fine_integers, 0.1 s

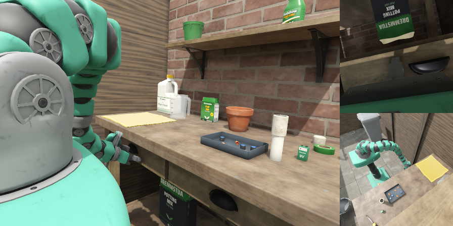R 516 472 19, 91 0 -41, 0 100 0, 0. Camera 38 -310 398, 64 75 -16, 77 -64 4
51636,47220,1868,65,19899,-7,0

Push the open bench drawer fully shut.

52327,47176,1755,83,19927,-22,0
